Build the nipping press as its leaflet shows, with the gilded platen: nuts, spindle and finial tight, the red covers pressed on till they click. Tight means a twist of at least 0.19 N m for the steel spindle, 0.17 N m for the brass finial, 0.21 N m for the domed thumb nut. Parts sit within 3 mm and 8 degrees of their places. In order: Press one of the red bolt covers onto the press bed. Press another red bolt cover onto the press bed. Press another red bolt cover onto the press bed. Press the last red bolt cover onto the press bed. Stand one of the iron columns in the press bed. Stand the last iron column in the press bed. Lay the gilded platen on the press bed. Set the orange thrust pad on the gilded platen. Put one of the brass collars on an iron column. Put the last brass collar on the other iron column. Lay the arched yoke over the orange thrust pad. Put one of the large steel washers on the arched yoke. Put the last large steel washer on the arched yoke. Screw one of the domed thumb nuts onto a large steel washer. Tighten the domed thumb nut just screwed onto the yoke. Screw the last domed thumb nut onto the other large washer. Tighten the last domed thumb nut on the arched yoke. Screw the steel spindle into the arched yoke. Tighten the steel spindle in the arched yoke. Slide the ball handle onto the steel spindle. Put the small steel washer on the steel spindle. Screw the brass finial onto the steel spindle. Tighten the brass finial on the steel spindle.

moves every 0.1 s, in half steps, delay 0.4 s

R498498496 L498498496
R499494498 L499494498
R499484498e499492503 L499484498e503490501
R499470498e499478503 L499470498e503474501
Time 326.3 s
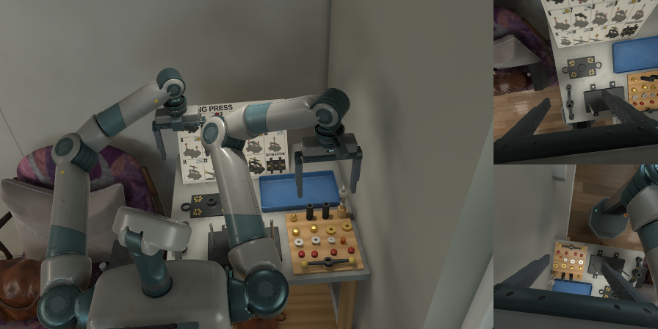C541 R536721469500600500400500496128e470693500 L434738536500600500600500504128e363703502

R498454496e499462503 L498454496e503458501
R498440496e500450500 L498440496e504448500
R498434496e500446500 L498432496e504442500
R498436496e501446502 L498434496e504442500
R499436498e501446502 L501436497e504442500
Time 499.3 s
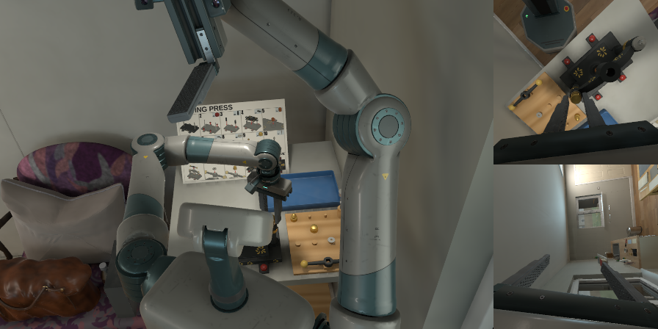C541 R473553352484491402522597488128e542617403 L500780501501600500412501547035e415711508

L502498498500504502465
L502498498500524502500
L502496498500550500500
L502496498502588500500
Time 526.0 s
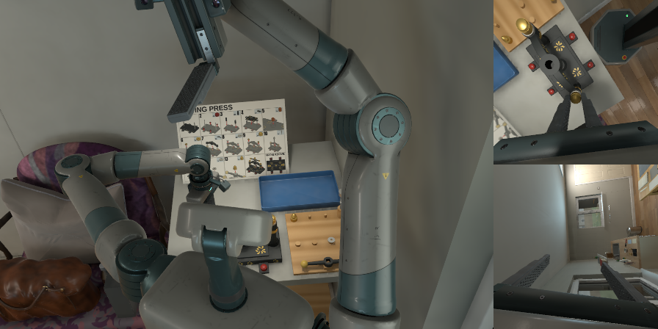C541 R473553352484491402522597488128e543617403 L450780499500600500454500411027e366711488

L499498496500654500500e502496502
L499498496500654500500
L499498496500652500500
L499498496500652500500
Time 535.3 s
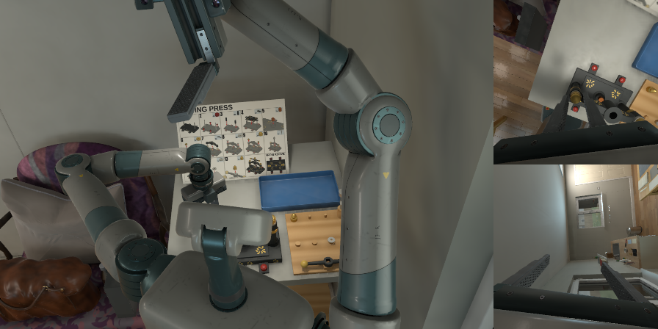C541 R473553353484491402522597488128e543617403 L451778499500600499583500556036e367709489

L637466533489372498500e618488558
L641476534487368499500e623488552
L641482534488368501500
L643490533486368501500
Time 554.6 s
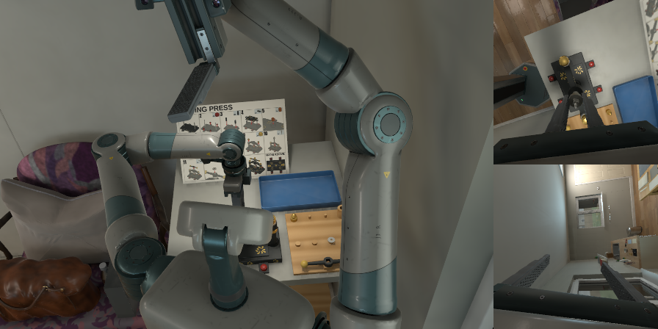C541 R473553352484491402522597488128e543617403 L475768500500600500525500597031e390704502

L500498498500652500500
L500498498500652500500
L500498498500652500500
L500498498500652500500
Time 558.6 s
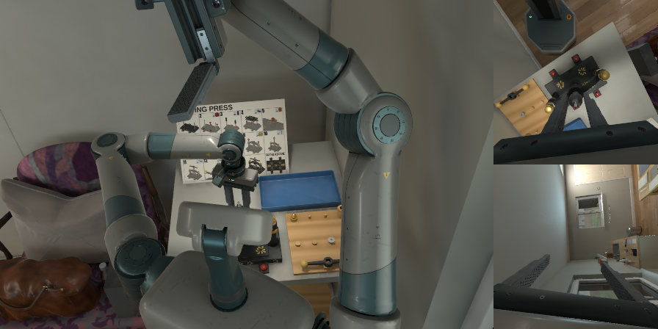C541 R473553352484492402522597488128e543617403 L475769500500600500401500516039e390704501

L501498496500354500500e500498500
L499498496500394500500
L499498496500438500500
hold
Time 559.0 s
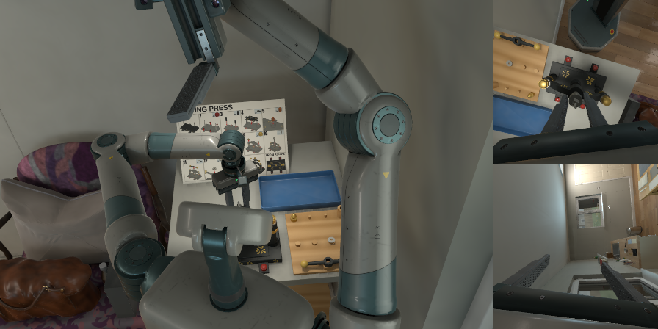C541 R473553352485491402522597488128e543617403 L475769500500600500422500437039e391704502

hold
hold
hold
L502496498500522500461
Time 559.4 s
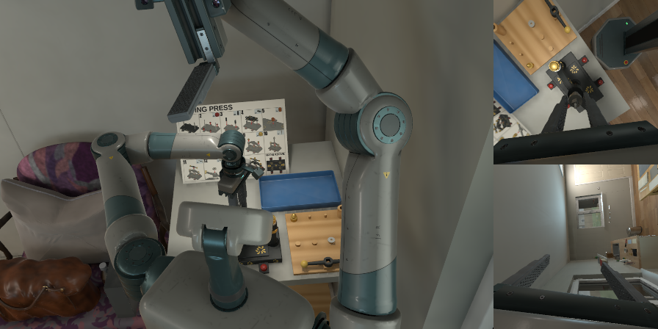C541 R473553352484491402522597488128e543617403 L475769500500600500457500410039e390703502

L502498498500548500500
L502498498500586500500
L501498496500618500500e500500500
L501498496500638500500
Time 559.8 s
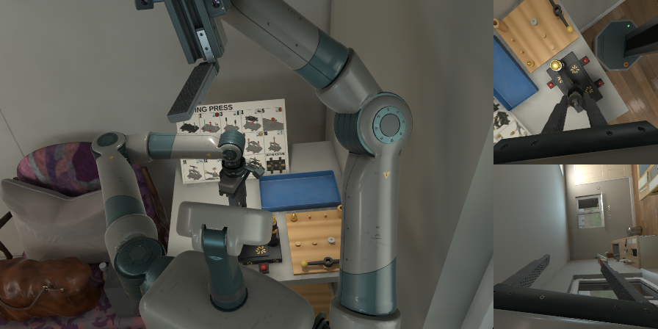C541 R473553352484491402522597488128e543617403 L475769500500600500459500409039e390703502

L499500496500648500500
L499500496500650500500
L499500496500652500500e498500498
L501500496500652500500
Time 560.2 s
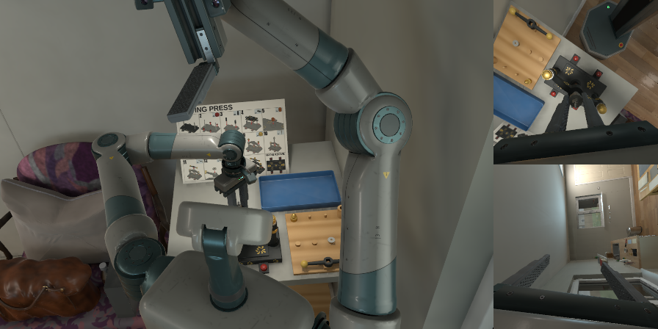C541 R473553353484491402522597488128e543617403 L475769500500600500422500438031e391704502

L501498496500652500500
L501498496500652500500
L501498496500654500500e500502500
L499498496500654500500
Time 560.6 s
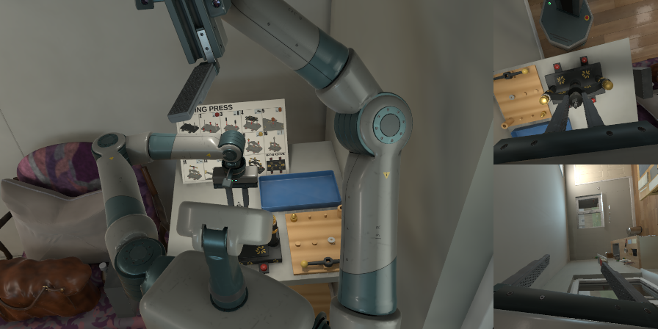C541 R473553352484491402522597488128e543617403 L475770500500600500401500515031e390704502

L499498496500654500500
L499498496500652500500e498500498
L499498496500652500500
L499498496500652500500
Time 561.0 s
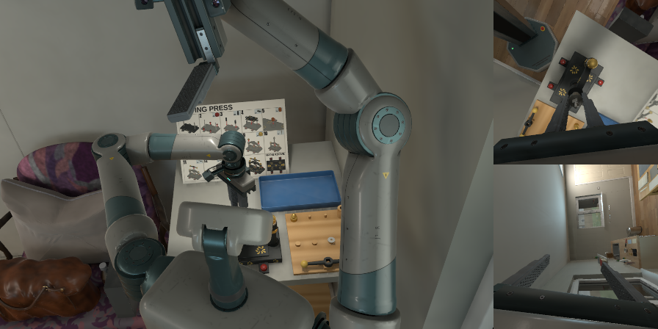C541 R473553353484491402522597488128e543617403 L475770500500600500445500583031e390704502

L499498496500652500500
L499498496500652500500e502502502
L499498496500652500500
L499498496500652500500
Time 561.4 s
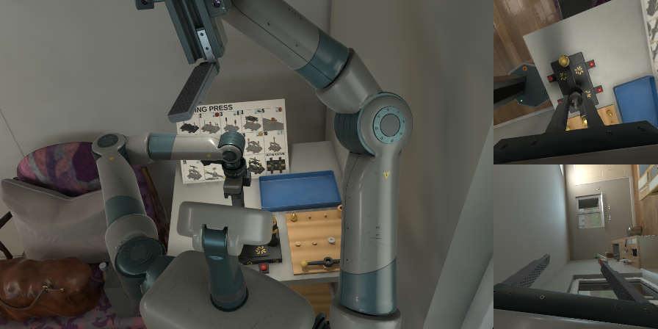C541 R473553352484491402522597488128e543617403 L475770500500600500525500597031e390704502

L499498496500654500500e502498502
L499498496500654500500
L499498496500654500500
L499498496500652500500
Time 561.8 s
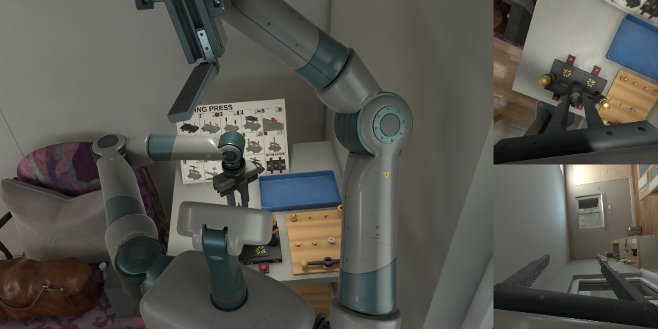C541 R473553352484491402522597488128e543617403 L475770500500600500589500546031e390705502

L499498496500652500500e502500502
L499498496500652500500
L499498496500644500500
L499498496500606500500
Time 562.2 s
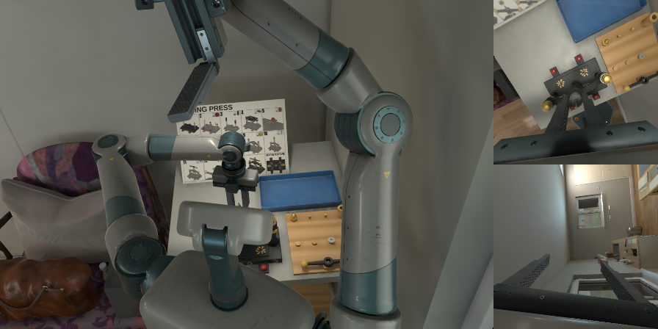C541 R473553352484491402522597488128e543617403 L475771500500600500593500464031e390705502

L499498496500562500500
hold
hold
hold
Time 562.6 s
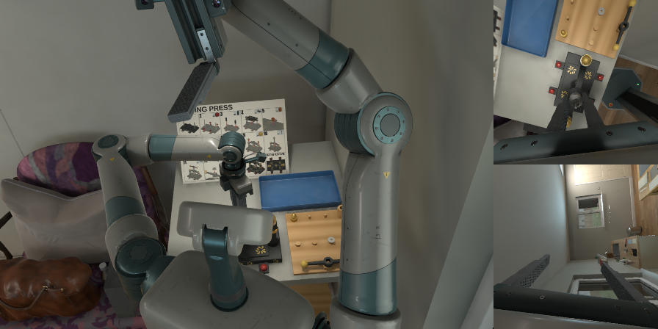C541 R473553352484491402522597488128e543617403 L475771500500600500539500408031e390705502

hold
L499496496500476500510
L499496496500450500508
L502496498500412500500e502496502
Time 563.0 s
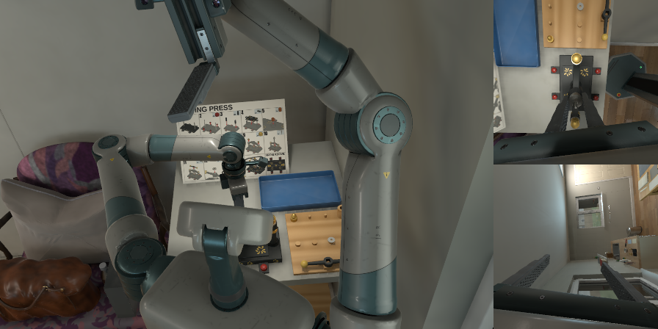C541 R473553352484491402522597488128e543617403 L475771500500600500521500402031e390706502

L502498498500382500500
L503498497500362500500
L502498498500354500500e500498500
L502498498500350500500
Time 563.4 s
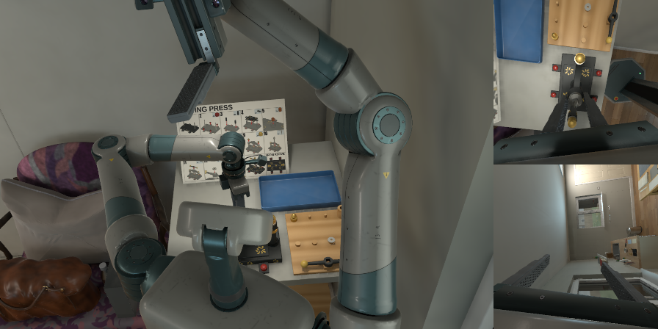C541 R473553352484491402522597488128e543617403 L475771500500600500536500407039e390706501

L502498498500348500500
L501498496500348500500
L501498496500348500500e502498502
L501498496500348500500
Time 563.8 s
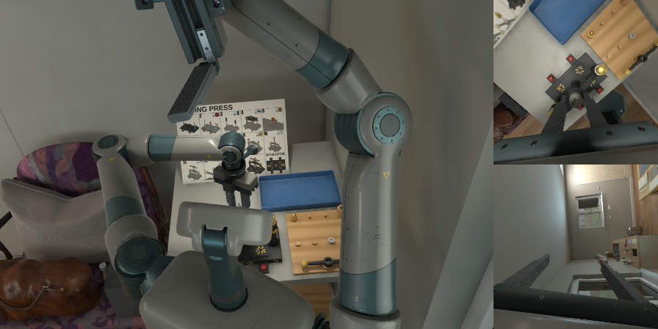C541 R473553352485491402522597488128e543617403 L475771500500600500593500464039e390705502

L502496498500346500500
L500496498500346500500
L500498498500346500500e500498500
L500498498500348500500
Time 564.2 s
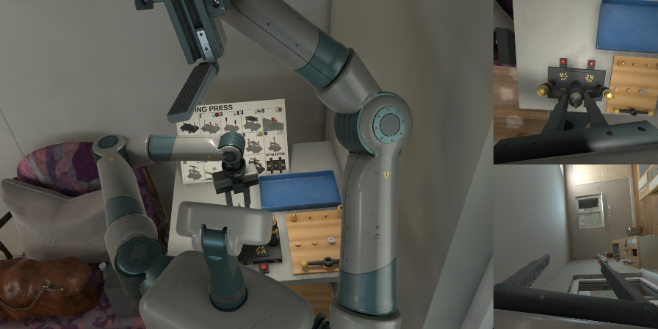C541 R473553352484491402522597488128e543617403 L475771500500600500589500545039e390705502

L502498498500348500500
L502498498500348500500
L501498496500348500500e500498502
L501498496500348500500
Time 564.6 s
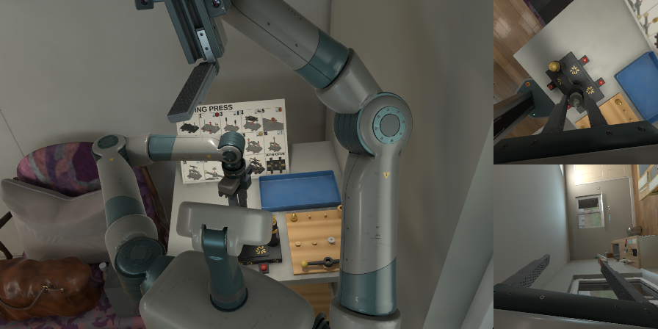C541 R473553352484491402522597488128e543617403 L475771500500600500535500594039e390705502

L501498496500346500500
L500498498500346500500
L500498498500346502500e503498503
L500498498500348502500
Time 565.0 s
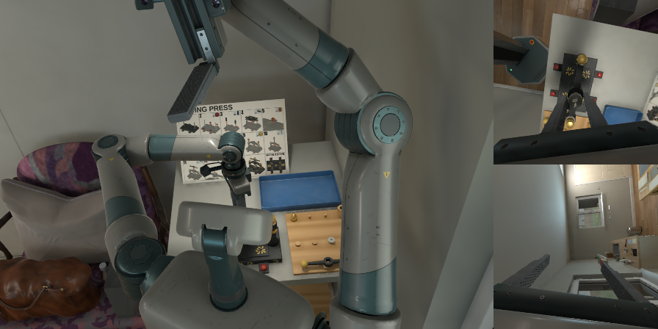C541 R473553352484491402522597488128e543617403 L475771500500600500454501589039e390705502

L501496496500348502500
L501496496500348500500e502498502
L501498496500348500500
L502498498500348500500
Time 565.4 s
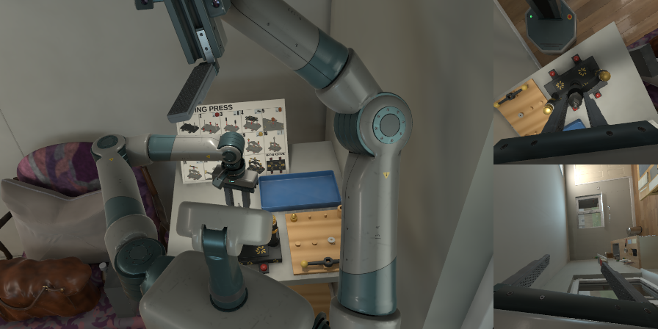C541 R473553352484491402522597488128e543617403 L475771500500600500403500525039e390705501

L502498498500354500500e503500503
L502498498500394500500
L502498498500438500500
hold
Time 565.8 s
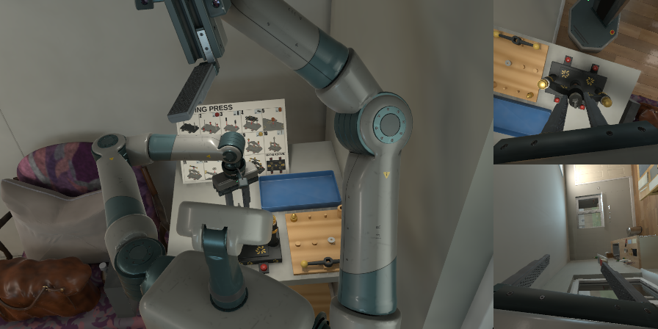C541 R473553352484491402522597488128e543617403 L475771500500600500417500445039e390705502

hold
hold
hold
L499498496500522502461
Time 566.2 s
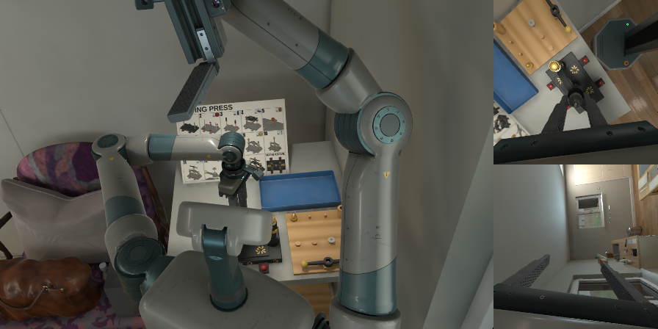C541 R473553352484491402522597488128e543617403 L475771500500600500458500409039e390705502

L499498496500548502500
L501498496500588500500
L501498496500618500500e500500502
L501498496500638500500
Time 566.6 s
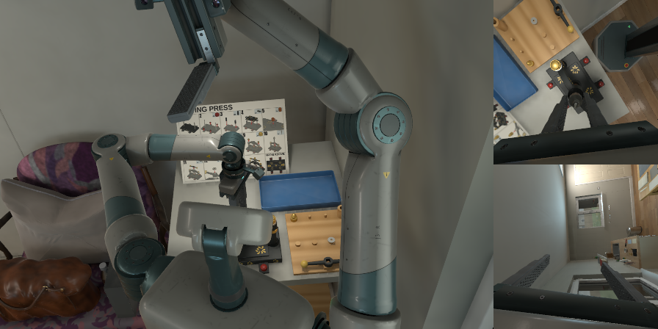C541 R473553352484491402522597488128e543617403 L475771500500600500460500408039e390705502

L501498496500646500500
L501498496500650500500e500500502
L501498496500652500500
L501498496500654500500
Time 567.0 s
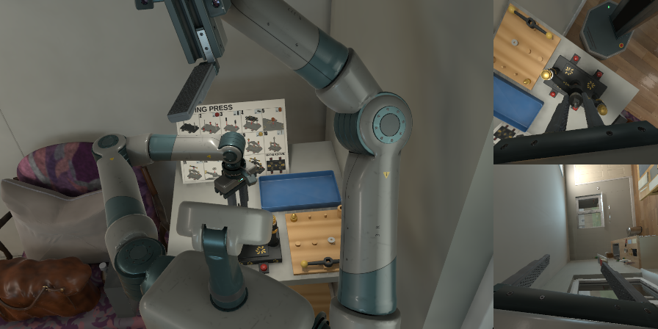C541 R473553353484491402522597488128e543617403 L475771500500600500422500437031e390705502

L501498496500654500500e498500500
L499498496500652500500
L499498496500652500500
L499498496500652500500e500500500
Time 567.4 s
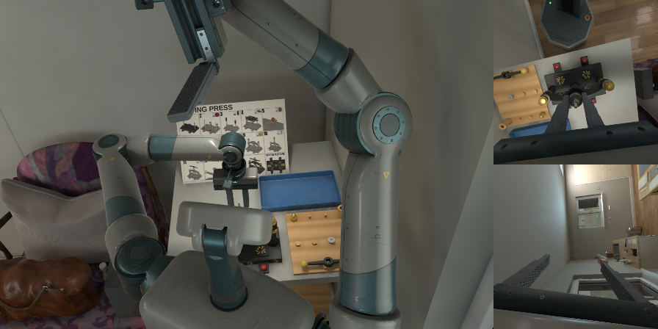C541 R473553353484491402522597488128e543617403 L475771500500600500401500514031e391705502

L499498496500652500500
L499498496500654500500
L499498496500654500500e500500500
L499498496500652500500
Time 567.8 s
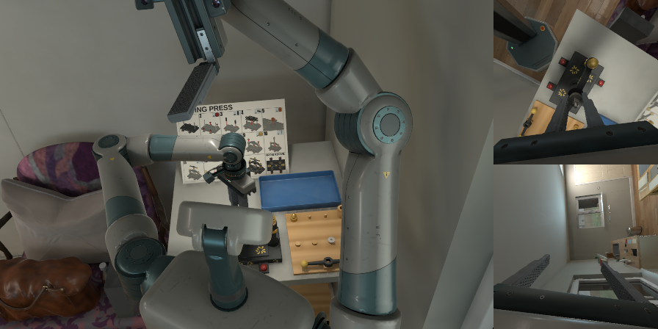C541 R473553352484491402522597488128e543617403 L475772500500600500444500583031e391705502

L499498496500652500500
L499498496500652500500e500500500
L499498496500652500500
L499498496500652500500
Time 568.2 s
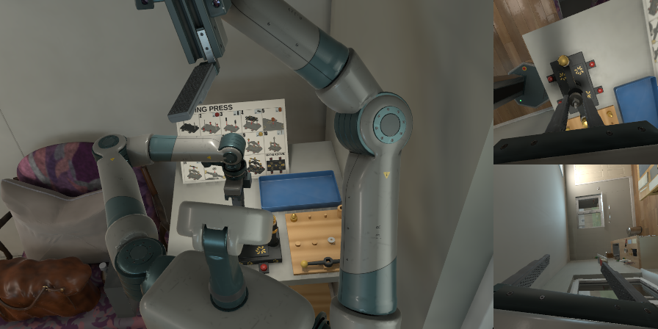C541 R473553353484491402522597488128e543617403 L475772500500600500535500594031e390705502

L499498496500654500500
L500498498500654500500e504498501
L500498498500654500500
L500498498500652500500
